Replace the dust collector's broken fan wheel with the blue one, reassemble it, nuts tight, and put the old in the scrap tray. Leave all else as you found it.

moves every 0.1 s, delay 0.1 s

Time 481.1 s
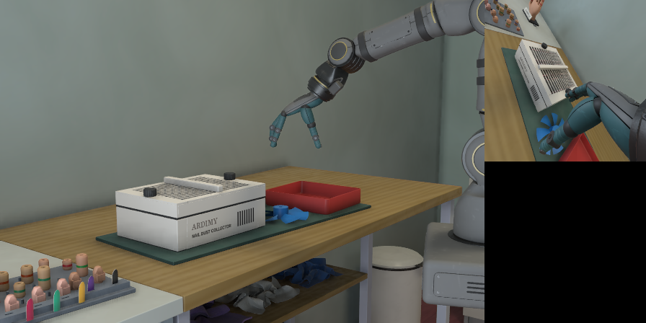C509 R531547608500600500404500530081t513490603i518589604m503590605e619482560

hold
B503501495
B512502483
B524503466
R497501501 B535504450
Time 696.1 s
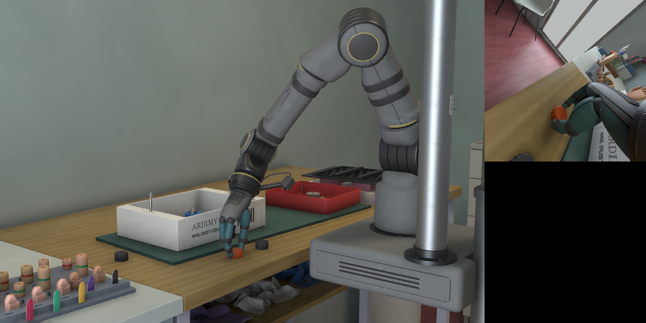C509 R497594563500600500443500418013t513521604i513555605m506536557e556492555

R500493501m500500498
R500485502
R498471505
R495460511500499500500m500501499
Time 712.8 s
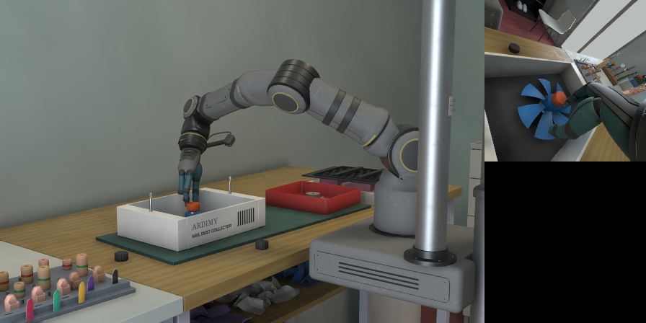C509 R473579613500600500472500404023t513512604i513558604m506537562e528515582

R505499506500499500500i501502501
R506500506i500504501
R507500505500499500500i500506501
R508500504i500506501
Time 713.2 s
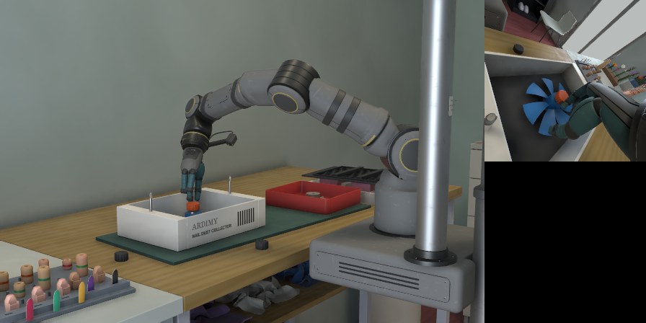C509 R474579615500600500472500404023t513512604i514559604m506537562e528516583

R508500503i500507501
R508500501500499500500i500508501
R508500499i500508501
R508500497i499508501
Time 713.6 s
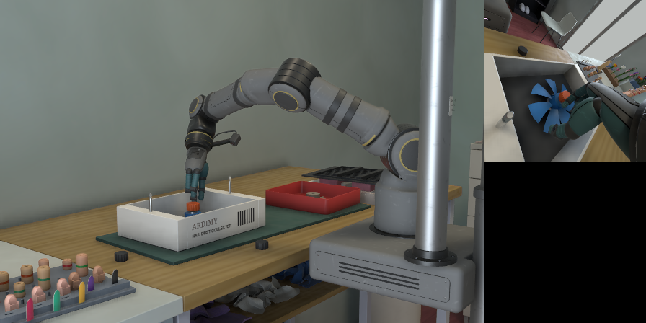C509 R476579616500600499473499404025t513512604i513562605m506537562e528515583

R508500495501498500500i499508500
R507500494i500509500
R505500493i500509500
R504501492500499500500i500510500
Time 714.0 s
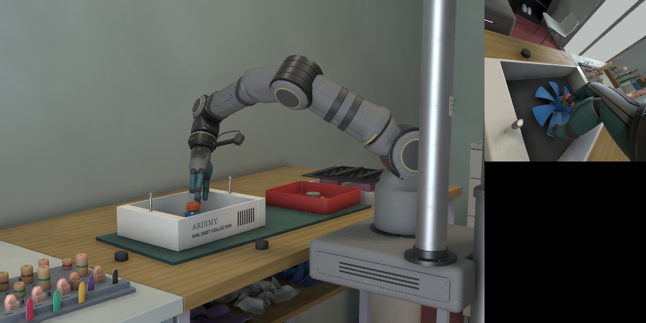C509 R479579615500600500474500403025t513512604i513563605m506537562e529513582

R502501491i500510500
R501501490i499511499
R499500490500499500500
R497500491i498512499
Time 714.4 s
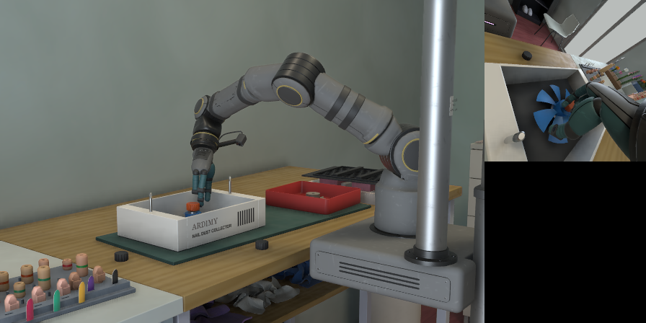C509 R480579613500600500475500403026t513512604i514564605m506537562e529512580

R495500491500499500500i498512500
R494500492i497511500
R493500493i497508500
R494500495500500500500i496503499
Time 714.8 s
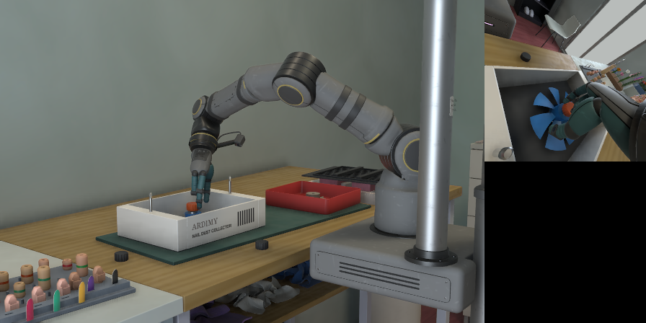C509 R479579610500600500477500403031t513512604i514574605m506537562e530512578

R494499496i497499499
R495499497500499500500i498496500
R494499498i499494500
R494500499i500493501
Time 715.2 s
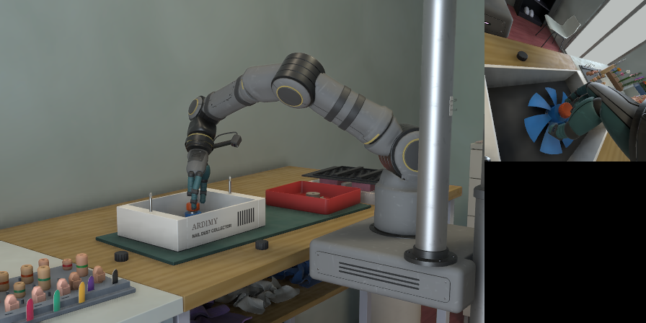C509 R477579609500600500477500403031t513512604i511575605m506537562e529512578

R494500500i500493500
R494500501i501492500
R494500502500499501500i501492500
R495500503i501492500
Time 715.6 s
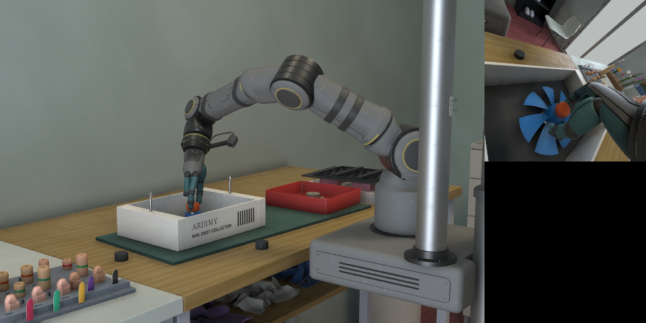C509 R475579608500600500478500403030t513512604i511571605m506537562e529513578

Ri501491500
Ri501491500
Ri501491500
Ri501490500
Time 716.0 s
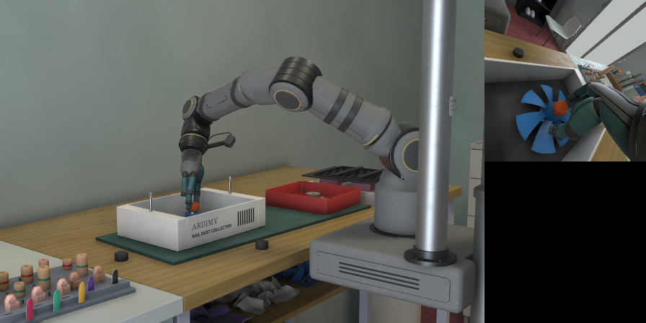C509 R474579608500600500479500402029t513512604i512570605m506537562e528514579

hold
Ri501489499
R500500503
R499500504i501489499
R497500505i501489499
R497500507i501489499
R497500507i501488499
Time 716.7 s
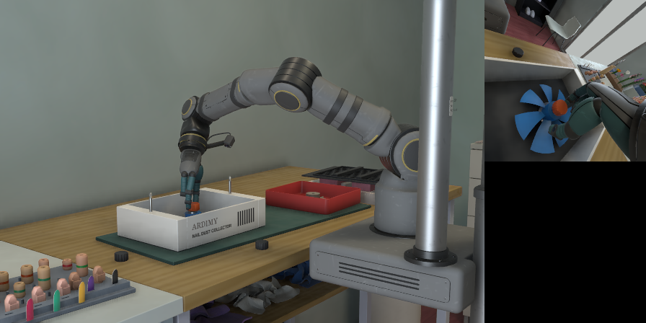C509 R474579609499600500479500402028t513512604i513568606m506537562e528515579

R498500508
R499500508
R500500509
R501500509i502489498
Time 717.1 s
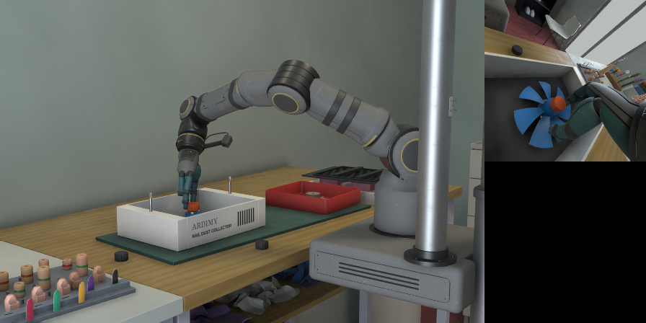C509 R472579610499600500478500402027t513512604i512567605m506537562e527516581

R501499509
R502499509
R503499508i502496500
R504500507i501499500
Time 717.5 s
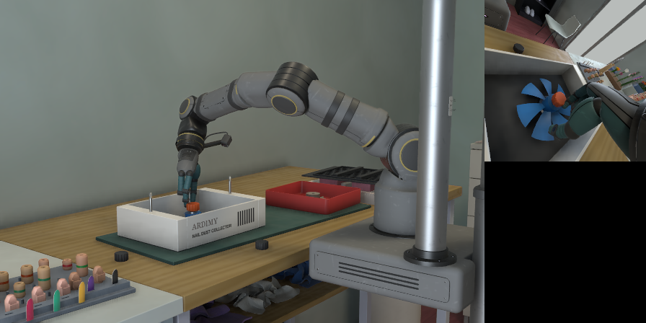C509 R472579612499600500478500402023t513512604i513559604m506537562e527517583

R505500507i501502501
R505500507i500504501
R506500506i500505501
R507500505i500506501
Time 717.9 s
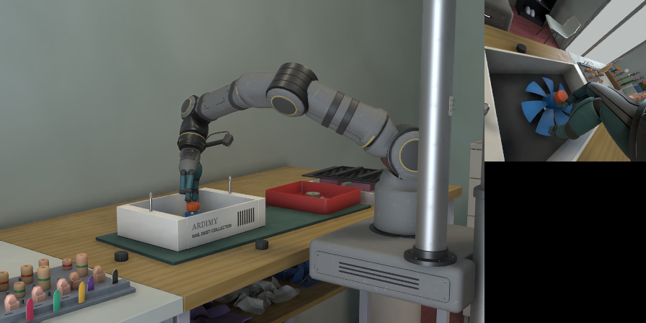C509 R473579615499600500478500402024t513512604i513560605m506537562e527517584

R508500503i500506501
R508500502i500507500
R509500500
R509500498i501507500
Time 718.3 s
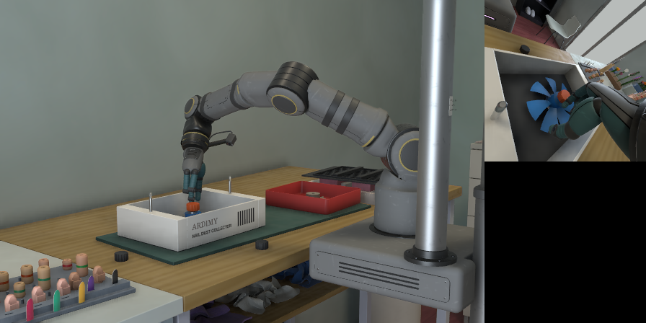C509 R475579616499600500478500402025t513512604i513562605m506537562e527516584

R509500497i501507500
R508500495i501508501
R507500494i500509501
R506501493i500510501
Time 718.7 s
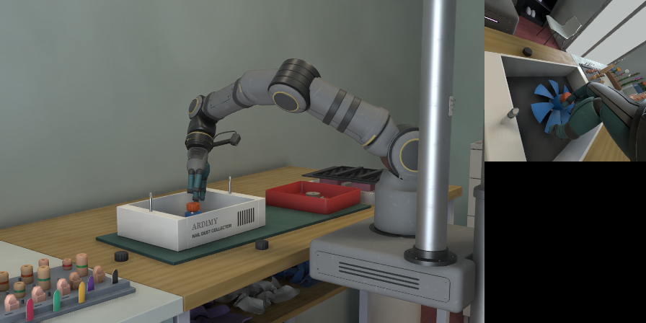C509 R477579616499600500478500402025t513512604i513563605m506537562e528515583

R504501492i500510500
R503501491i500511500
R501500491
R499500490i498512499
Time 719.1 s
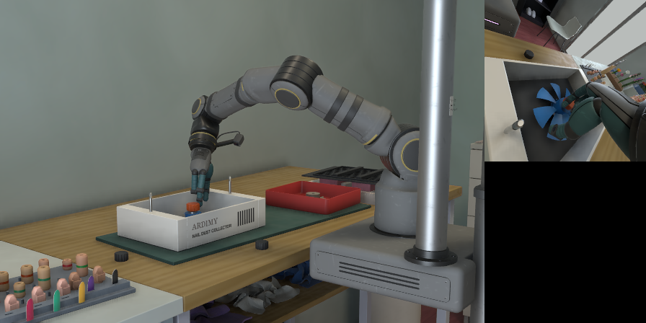C509 R479579614500600500478500402025t513512604i514563606m506537562e529513581

R498500491i498512499
R496500491
R495500492i497511499
R494500493
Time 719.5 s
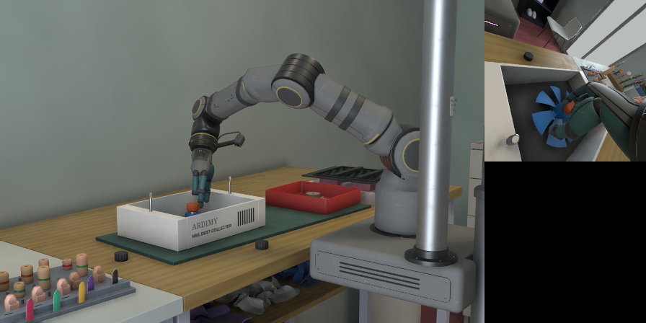C509 R480579612500600500479500402028t513512604i515568605m506537562e529513579

R494500494
R494500495i496501500
R495499496i497497500
R495499497i498494501
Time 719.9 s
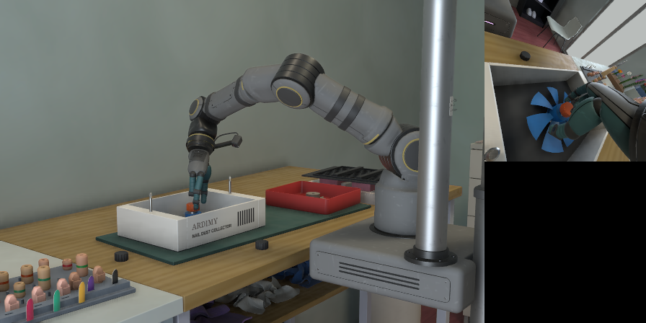C509 R478580610500600500479500402032t513512604i512577605m506537562e529513578

R495499498i499493500
R494500499i500493500
R494500500i500492500
R494500502i501492500
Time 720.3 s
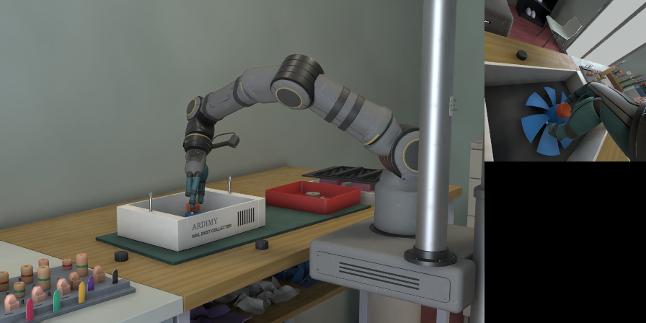C509 R476580608500600500479500402030t513512604i511572605m506537562e529513578

R495500503i501492500
R496500503i501492500
R497500503i501492500
Ri501491500
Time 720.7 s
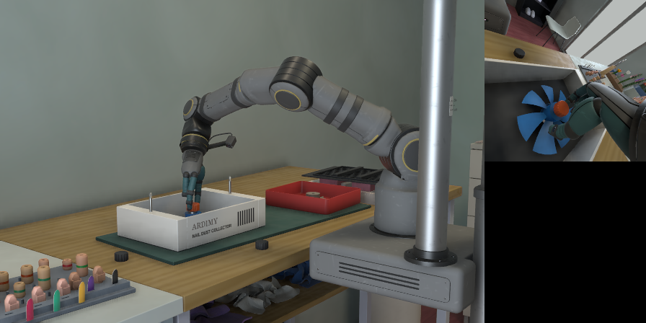C509 R475580608500600500479500402029t513512604i512570605m506537562e528514579

Ri501491500
Ri501491500
Ri501491499
Ri501490499
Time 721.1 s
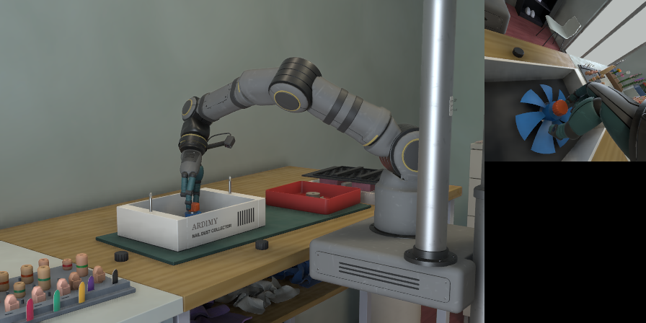C509 R474580608500600500479500402028t513512604i512569606m506537562e528515579

R500500503
R499500504i501490499
R498500505
R497500506i501489499
R497499507
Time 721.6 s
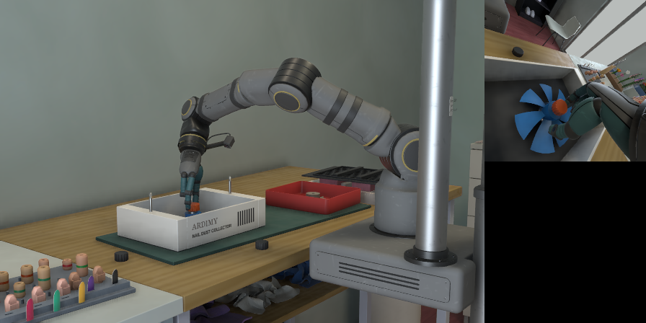C509 R473580609500600500479500402028t513512604i512568605m506537562e528515579

R498500508
R498500509
R499500509i502489499
R500499509
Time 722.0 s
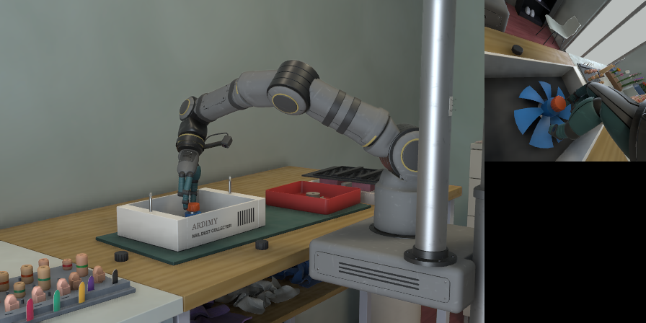C509 R472580610499600500478500402027t513512604i512567605m506537562e527516581

R502499509
R503499509i502492499
R504500508i502494499
R504500508i502497500
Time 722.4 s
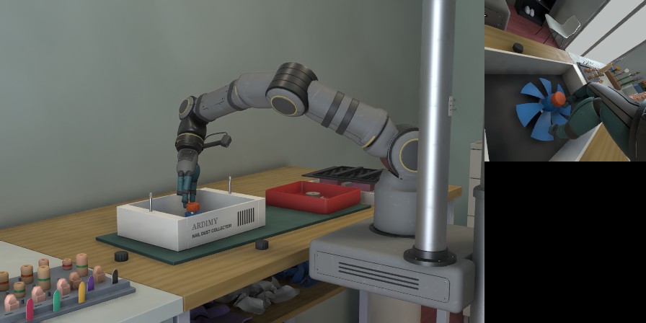C509 R472580612499600500478500402024t513512604i512561605m506537562e527517583

R505500507i502500500
R506500507i501502500
R507500506i501504500
R507500504i500506501
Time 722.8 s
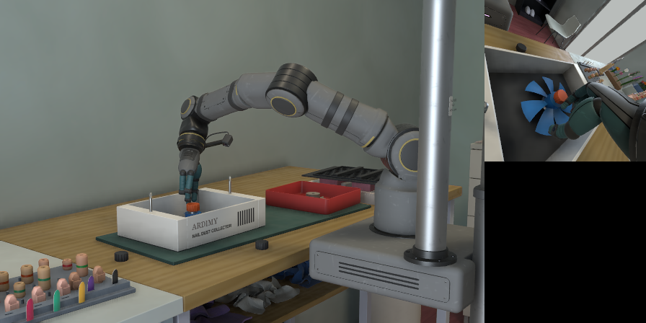C509 R473580615499600500478500402023t513512604i514558604m506537562e527517584

R508500503i500507501
R508500502i500507501
R509500500i500507501
R509500499i500507501
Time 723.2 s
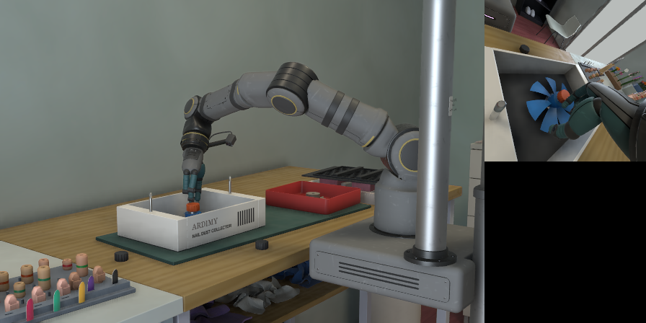C509 R475580616499600500478500402025t513512604i513562605m506537562e527517584

R509500497i500508500
R508501496
R507501494i500509500
R506501493i500510500
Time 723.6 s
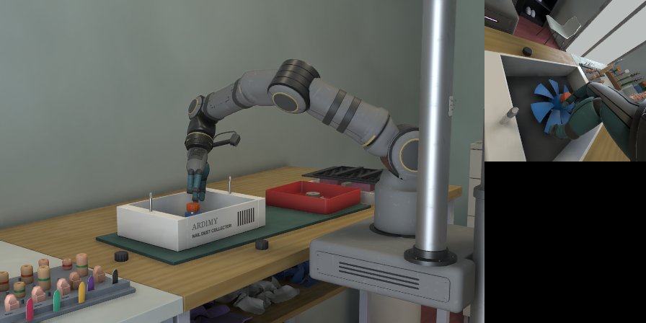C509 R477579616499600500478500402025t513512604i513563605m506537562e528515583

R505500492i500511500
R503500491i500512500
R501500490
R502501490i499513500
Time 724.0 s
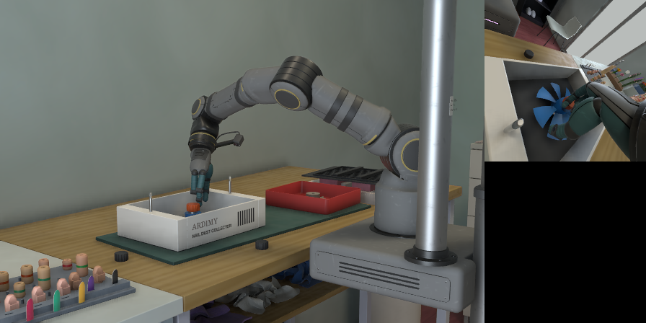C509 R479580614500600500478500402025t513512604i514563605m506537562e529514581

R506501490i498514500
R506501487
R501500482i497511499
R492499480i498503500
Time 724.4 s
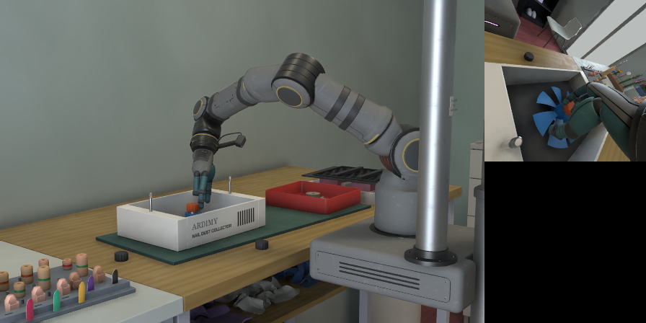C509 R480580611499600500479500402030t513512604i513573605m506537562e529512579

R482499482i500493500
R478500487i501490500
R482500492i501492500
hold
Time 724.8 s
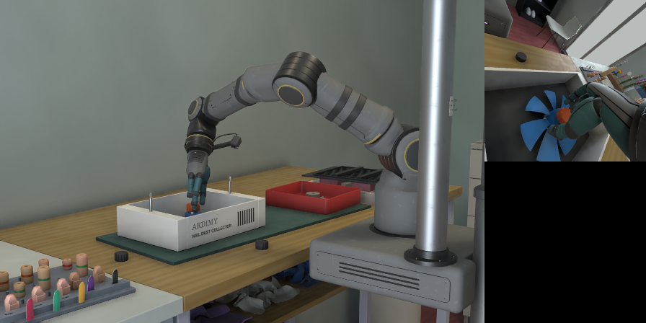C509 R477580606500600500479500402029t513512604i512570605m506537562e529512576

hold
hold
hold
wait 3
Rt500496501i500505501
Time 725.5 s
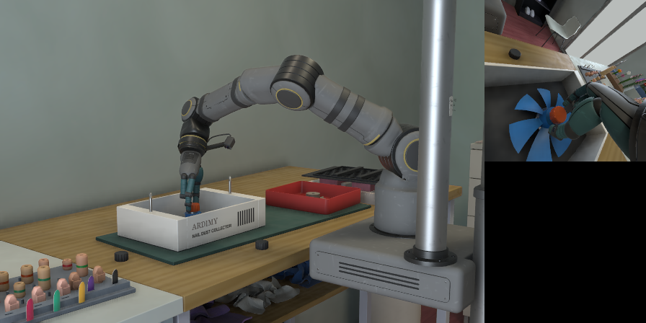C509 R474580605500600500478500402027t513512604i513567605m506537562e529513576

Rt500489501i500513501
Rt500482500i500518499
Rt500482498i500516497
Ri500510498
hold
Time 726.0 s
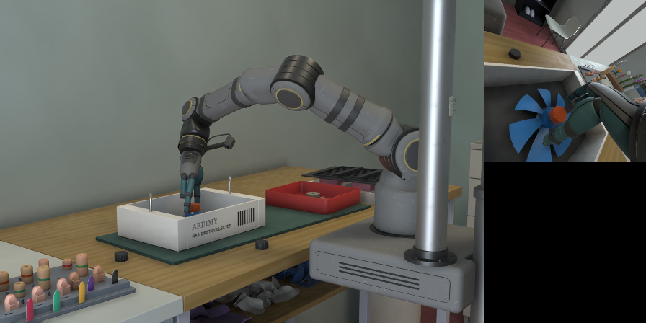C509 R474580605500600500478500402053t512495605i513584605m506537562e529513576

hold
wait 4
R500502501t500507501i500492501
R500505501t500510498i500487495
R500508502t500513493i500484489
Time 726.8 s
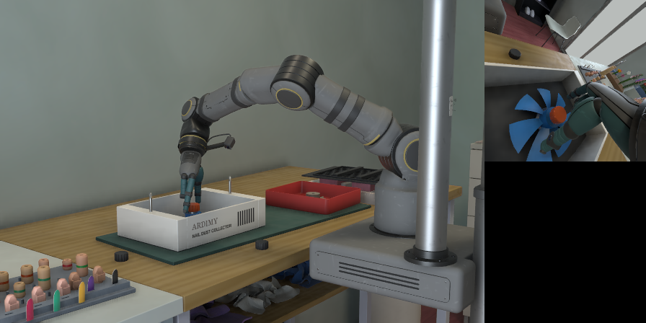C509 R474580605500600500478500402058t512491604i513587604m506537562e529513576

R500509501t500513487i500488487
R500508501t501511489i501491492
R500506501t500507493i500497497
R500504501t500503497i500497499
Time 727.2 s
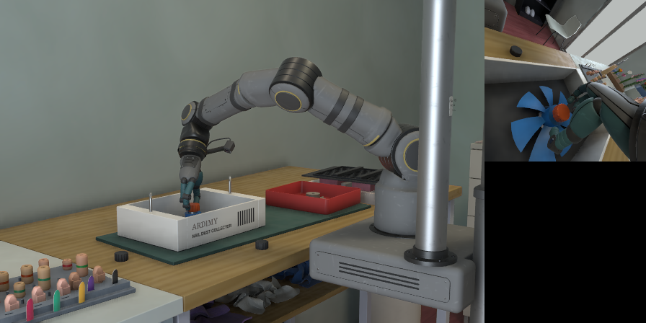C509 R474582605500600500478500402032t513508594i513568592m506537562e528515576

Rt500503499
Rt500504499i500498499
Rt500508499i501494499m500500498
Rt500502500i500497500m499500500
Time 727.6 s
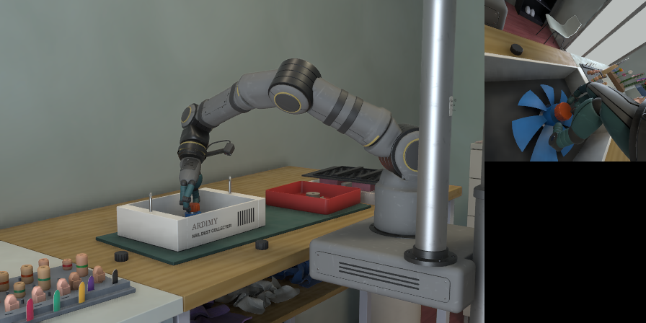C509 R474584605500600500478500402026t513513591i513566591m506537562e528515577

Rt500499500i500501501m500500501
Rt500499500i500499501
Rt501502500i501495500m500500501
R500500500500501500500t501504500i501495500
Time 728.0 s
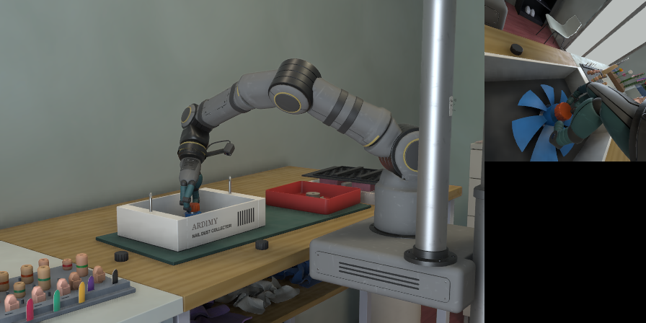C509 R474584605500600500478500402022t513515590i514563592m505537562e528515577

Rt501504500i501495500
R500499500500500500500t500504500i500495500
R501499501t500503500i500495500
Rt500501500i500499500
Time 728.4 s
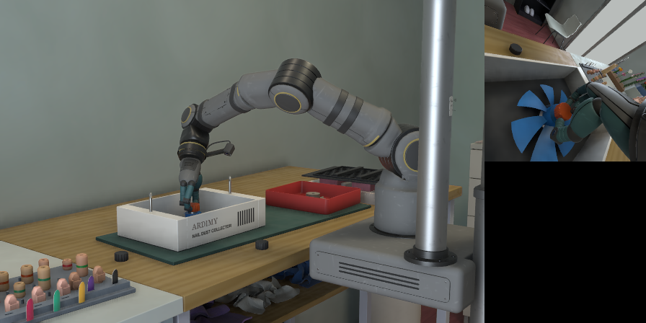C509 R474584605500600500478500402015t514519591i514557592m505537563e528515576

Rt500506497i501492496m500500499
Rt501515494i503484491m500500497
Rt502521491i504479487
Rm500500497
Rt503522490i505478487m500500497
hold
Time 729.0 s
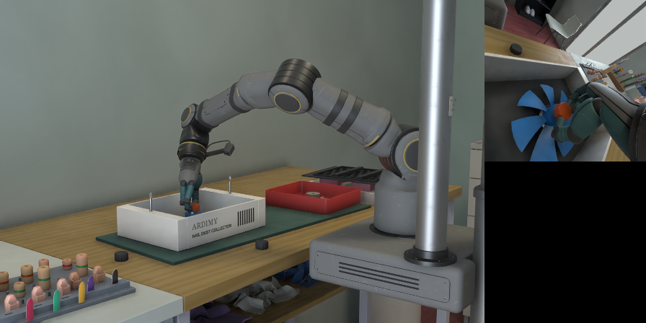C509 R474584605500600500478500402013t513521590i515556592m505537560e528515576

Rm500500497
hold
hold
R500500501499508500500m500500498
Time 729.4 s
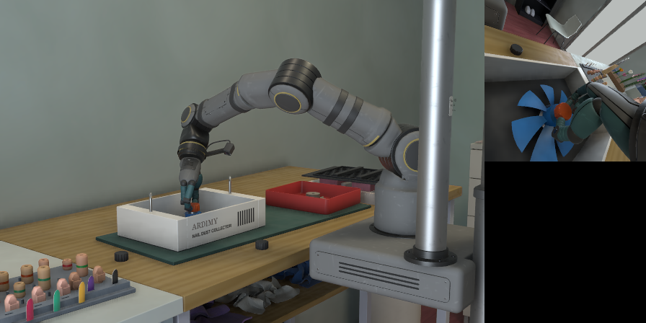C509 R474583605500600500478500402012t513521591i514556592m505537556e528515576

R500500501499516500500
R501500501500524500500
R501500501500527500500m500501498
R501500501500528500500
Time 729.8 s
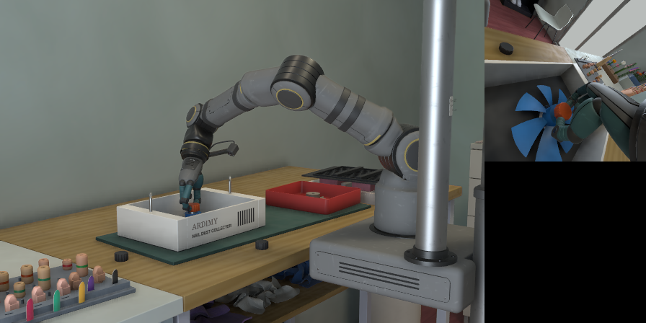C509 R474583605500600500463500407012t514521591i514556592m505537554e529513575

R501500500499528500500
R501500500499528500500
R501500500500528500500
R501500500500527500500
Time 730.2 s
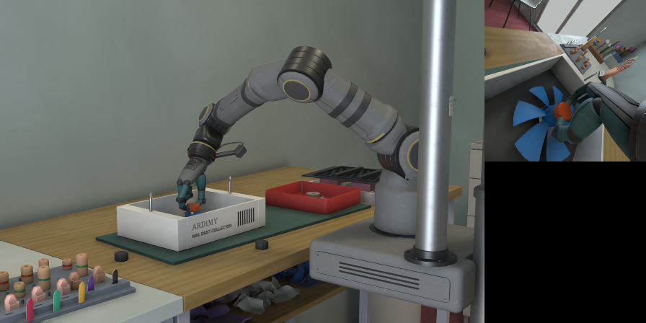C509 R474583605500600500438500421013t514521591i514556592m505538553e532509571

R501500500500526500500e513486487
R501500500500525500500
R501500500500524500500
R500500500500523500500
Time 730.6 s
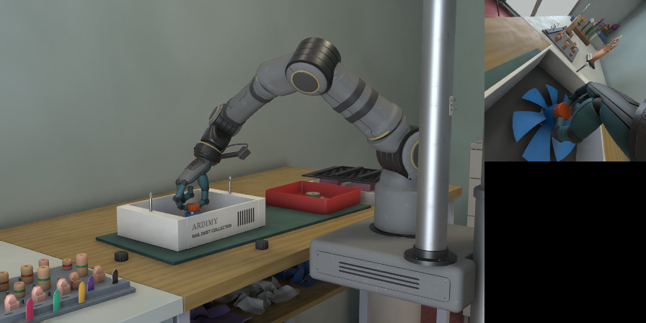C509 R474583606500600500419500441013t514521591i514556592m505538553e535505567

R500500499500523500500
R500500499500523501500
R500500499500523501500
R500500499499523501500
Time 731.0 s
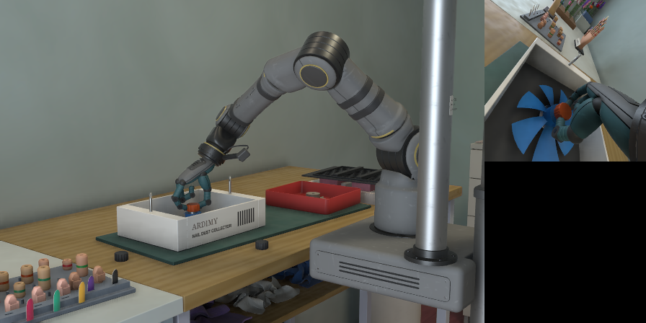C509 R474583606500600500407500462013t514521591i514556592m505538553e539503562

R500500499499523500500
R500500499500523500500
R500500499500523500500
R499500499500524500500
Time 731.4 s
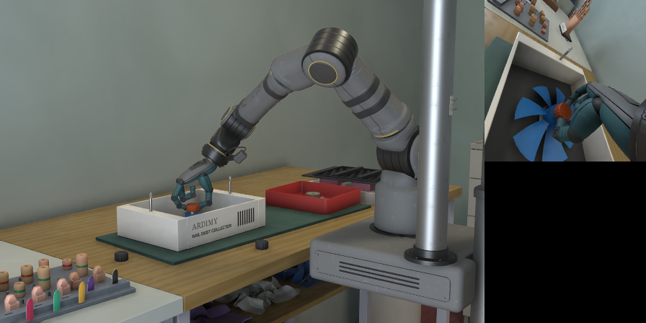C509 R474583606500600500401500485013t512522591i514556592m505538553e542501558

R499500499500524500500
R499500499500524501500
R499500499500523501500
R499500499500523501500
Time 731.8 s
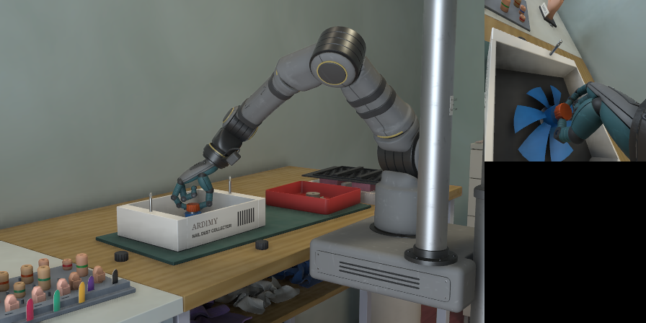C509 R474583606500600500401500510012t510522591i514556592m505538553e545501553

R499500499500523500500
R499500499500524500500
R499500499500523500500
R499500500500520501500t509521489
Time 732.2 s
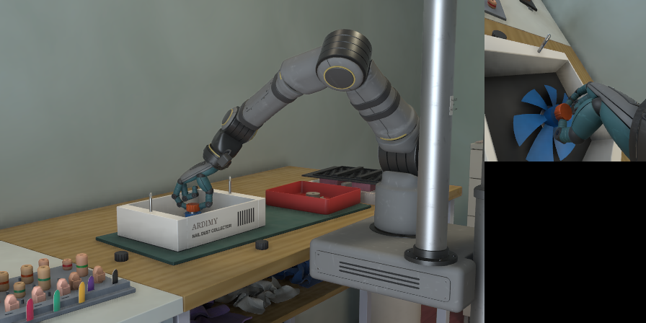C509 R474583605500600500406500533012t509522591i514556592m505538553e547503548

R499500500500515501500
R499500500500511500500
R499500499500509500500
R500500501500498500500
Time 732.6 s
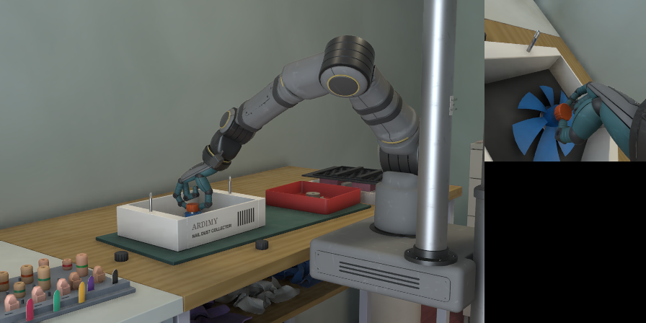C509 R474583606500600500412500547012t508522591i515556592m505538553e547505543

Rt511522488
hold
hold
hold
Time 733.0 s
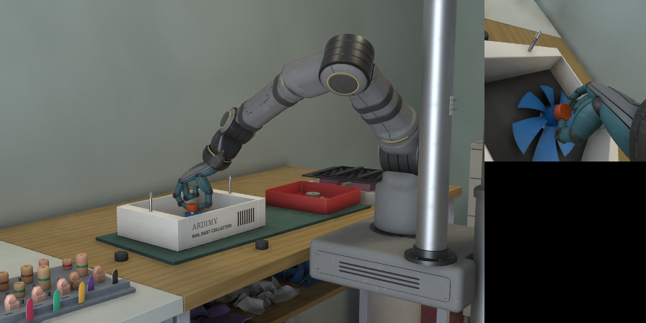C509 R474583606500600500410500545012t509522591i515556592m505538553e547505544

R500500500500502500500t507515493i503485492
Rt502504499i501496499
Rt499499500i499501500
R499500499500500500500t499498500i498502500
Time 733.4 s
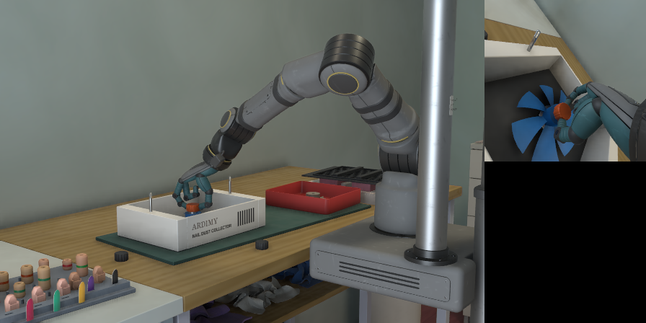C509 R475583606500600499411500545012t510522591i516556592m505538553e547504544

Rt500497500i499502500
R500500501t500497500i499502500
Rt501493500i499507499m500499502
R500498501t502492499i499508499m500499506
